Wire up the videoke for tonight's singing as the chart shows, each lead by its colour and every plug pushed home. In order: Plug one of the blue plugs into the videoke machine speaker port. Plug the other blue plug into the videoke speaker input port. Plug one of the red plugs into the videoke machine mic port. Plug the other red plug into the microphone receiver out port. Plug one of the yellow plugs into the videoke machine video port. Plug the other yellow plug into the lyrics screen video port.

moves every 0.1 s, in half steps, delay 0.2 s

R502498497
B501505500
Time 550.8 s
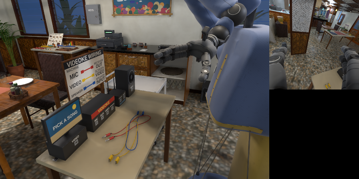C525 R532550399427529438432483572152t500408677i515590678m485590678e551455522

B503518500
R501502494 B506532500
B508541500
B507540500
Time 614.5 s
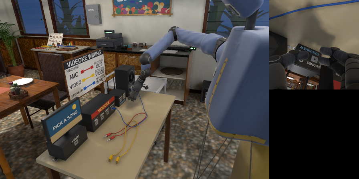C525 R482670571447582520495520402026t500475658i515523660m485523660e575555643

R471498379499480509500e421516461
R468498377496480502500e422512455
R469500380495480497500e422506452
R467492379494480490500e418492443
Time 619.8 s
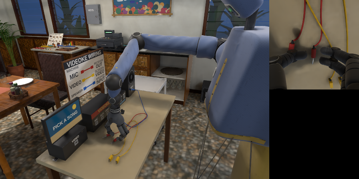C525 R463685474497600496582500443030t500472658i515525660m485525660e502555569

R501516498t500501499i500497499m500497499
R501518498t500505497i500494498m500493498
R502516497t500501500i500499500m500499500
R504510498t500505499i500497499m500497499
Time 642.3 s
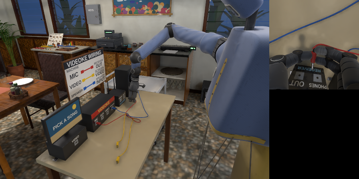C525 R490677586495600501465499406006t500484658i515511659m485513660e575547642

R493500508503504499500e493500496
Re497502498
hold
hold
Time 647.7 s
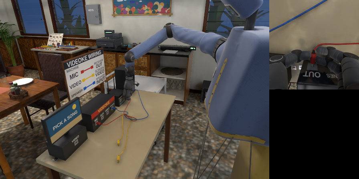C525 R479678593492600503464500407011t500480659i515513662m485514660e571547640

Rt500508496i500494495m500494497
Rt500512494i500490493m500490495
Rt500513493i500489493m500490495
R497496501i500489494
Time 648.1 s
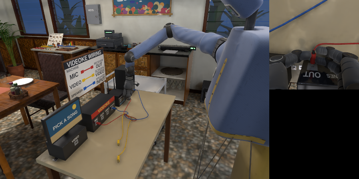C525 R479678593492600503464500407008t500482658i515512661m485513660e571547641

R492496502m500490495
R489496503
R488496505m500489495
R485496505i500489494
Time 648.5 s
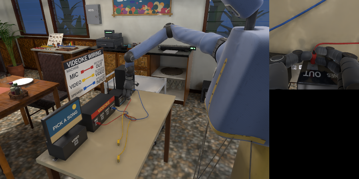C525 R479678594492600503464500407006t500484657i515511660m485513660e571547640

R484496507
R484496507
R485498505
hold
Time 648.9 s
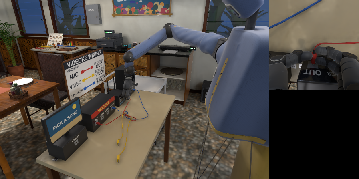C525 R477678594492600503464500407006t500484657i515511660m485513660e570547640

R495496501
R497496501
R501498498
hold
hold
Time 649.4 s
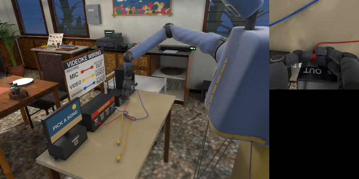C525 R476678595492600503464500407006t500484657i515511660m485513660e570547640

Rt500509496i500491495m500491496
Rt500504498i500497497m500497497
Rt500498501i500505499m500503500
Rt500496501i500507499m500505500
Rt500495502i500507500m500505500
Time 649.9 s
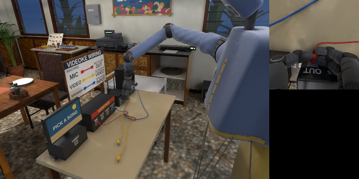C525 R477678595492600503464500407008t500483657i515513660m485515660e570547640

Ri500505500m500504500
Rm500502500
Rt500500499i500500501
R505494496t500501499i500499500
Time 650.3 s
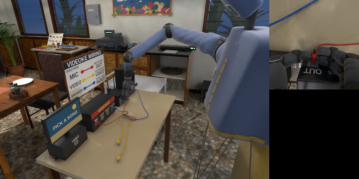C525 R476679595492600503464500407019t500479659i515520660m485520660e570547640

R510496494t500501500
R512496495
hold
hold
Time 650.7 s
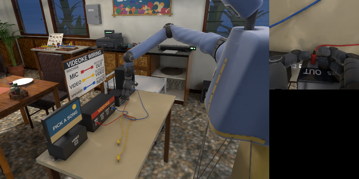C525 R478678594492600503464500407017t500480659i515519660m485520660e571547640

R502498497
hold
Rt500504500i500495500m500495500
hold
Rt500504500i500495500m500495500
Rt500499500i500495500m500495500
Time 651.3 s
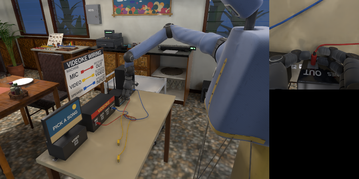C525 R478678594492600503464500407013t500482659i515517660m485517660e571547640

Ri500494500m500500499
Ri500494499m500501499
Ri500493499
Rt500503499i500497498m500498500
Rt500507496i500494496m500494498
Rt500512494i500490494m500490496
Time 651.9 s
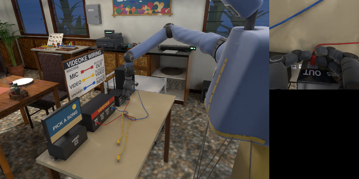C525 R478678594492600503464500407011t500481659i515513662m485516660e571547640

Rt500512493i500489493m500490495
Rt500511494
R501496498
R497496501i500490495
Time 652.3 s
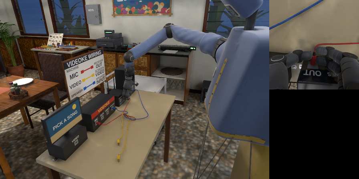C525 R478678594492600503464500407006t500484657i515511660m485514659e571547640

R495496501m500490496
R492496502
R492498502
R491498504
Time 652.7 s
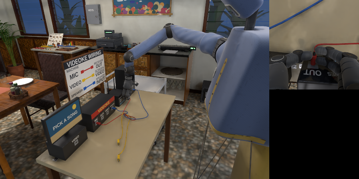C525 R478678594492600503464500407005t500485657i515511660m485515660e570547640

R492496502
R492496502
hold
hold
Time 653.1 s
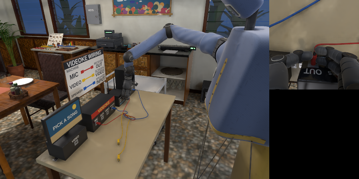C525 R477678595492600503465500407005t500485656i515511660m485515661e570547640

hold
R498496499
R499496497
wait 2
R498496499m500489494
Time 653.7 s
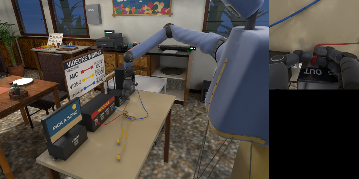C525 R477678595492600503464500407005t500485657i515511661m485515661e570547640

Rt500505498i500495496m500493496
Rt500497500i500505498m500502498
Rt500491503i500511500m500508500
R499496497t500490503i500511500m500508500
Rt500492502i500509500m500507500
R502496497t500497500i500503500m500503500
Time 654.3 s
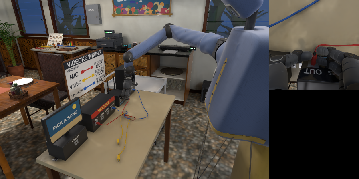C525 R477678595492600503464500407016t500480658i515518660m485519660e570547640

hold
hold
R502492497
R504488498
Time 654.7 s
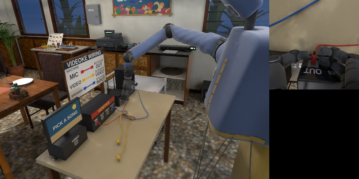C525 R477678595492600503464500407026t500475659i515523660m485524660e570547640

R506478497
R509466493e510486503
R514460480502492501500e507476500
R519462463503480499500e503482499
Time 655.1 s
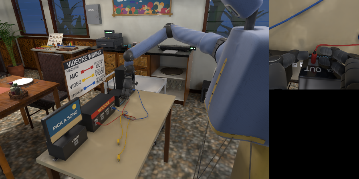C525 R478673594492600503465499406026t500475659i515523660m485524660e572545641

R515472435505464503500e490488494
R509482410510452511500e474486485
R502494397516452521500e469492482
R501498396520456530500
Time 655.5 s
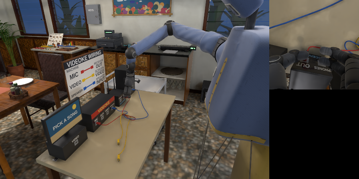C525 R480669579485599506492504400026t500475659i515523660m485524660e570541639

R502500397522458538500
R501502396522458541500
R499504395520460537500e455528478
R496504391519462534500e444526469
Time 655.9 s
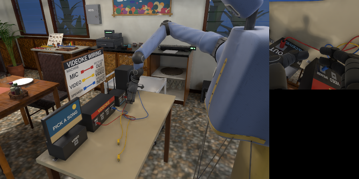C525 R479669560460591512517520404026t500475659i515523660m485524660e561542635

R497504387518462529500e436532463
R496502384516460521500e440528460
R494500383515460511500e435522453
R494498383512460503500e433506444
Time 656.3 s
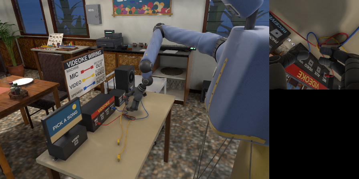C525 R478670536440580509538538416026t500475659i515523660m485524660e546546625

R493496382511460493500
R492496384510460483500
R491492388512462472500e437472426
R491492393511462465500e440462421
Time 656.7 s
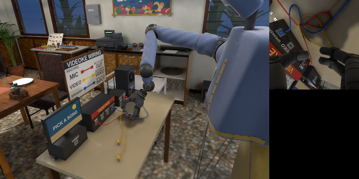C525 R476670511443582498562542434026t500475659i515523660m485524660e529545609

R489490396511460458500e442462413
R490492399511460453500e442472408
R490492402511460453500e442480401
R489494403510458455500e443488395
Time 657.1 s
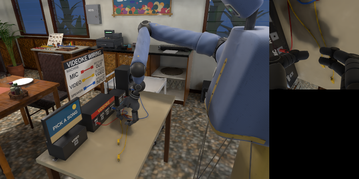C525 R474669486475596493591521463026t500475659i515523660m485524660e515536589

R492498403507452465500e448492391
R493504405505450475500e454500397
R498518429503458488500
R500528456499470497500
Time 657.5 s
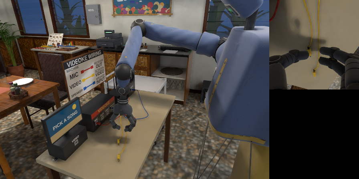C525 R473670467500600495600500498026t500475659i515523660m485524660e504534565

R500520479499484502500
hold
R501498498
hold
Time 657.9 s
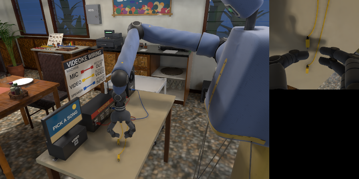C525 R473674463500600495600500508026t500475659i515523660m485524660e501536559

R498498499t500497500i500504500m500503500
R486500501502500504500t500488501i500512501m500512501
R472502504503498506500t500486508i500520514m500519514
R466504506502498508500t500477517i500524517m500524517
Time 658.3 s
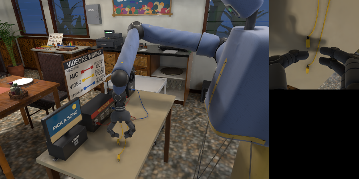C525 R471674463499600495600502509039t500468659i515530661m485530661e501536559

R465504508502498508500t500482515
R464506507504498509500i500509506m500510506
R466508506503498511500i500503502
R473516503503498511500t500499500m500501501
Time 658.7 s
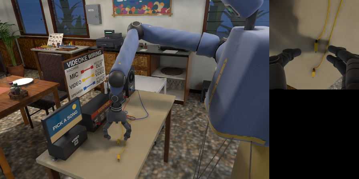C525 R464675465494600497599506510081t500448676i515551677m485551677e500537557

R480522502502498508500t500499500
R488524500501498505500e494514490
R494520499t500499500
R486510496
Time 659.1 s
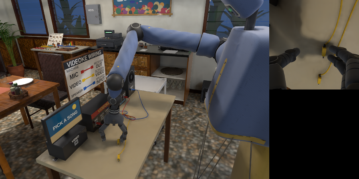C525 R459680466489599498599512512084t500446677i515552678m485553678e499539556

R471502494
R462498494
R469498493500502500500
R497496498499508495500
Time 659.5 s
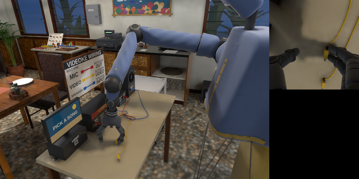C525 R452682465488599498599512512084t500446677i515553678m485553678e498541554

R524494502498514487500
R538494506497516485500
R538496506497516485500
R524498502497510489500
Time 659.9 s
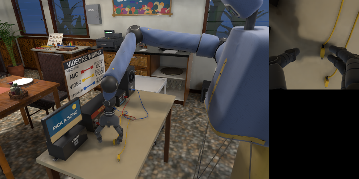C525 R456681466496600497600505503084t500446677i515552678m485553678e499542555

hold
hold
hold
R503480499502496492500t500504500i500496500m500496500
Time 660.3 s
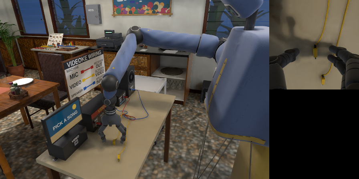C525 R459681467500600496600500499084t500446677i515552678m485553678e499543557

R505464499504494486500t500505500i500495500m500495500
R511460497504492481500t500505500i500495500m500495500
R520470498504492481500t500501500i500499500m500499500e495478469
R524490498504492481500t500506499i500496499m500496499e492494470
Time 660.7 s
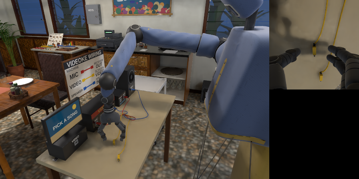C525 R461675467511599498599489503075t500451677i515548678m485548678e499540554

R527510497506492482500t500502498i500498498m500497498
R520522498503494488500t500507499i500494499m500494499
R511520497t500499499i500500499m500500499
R516510500
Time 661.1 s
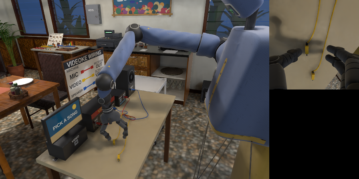C525 R465678467521598501598479508066t500455675i515544677m485544677e497540549

R523500500t500497500
R523498500i500501500
R521500500
R519504499
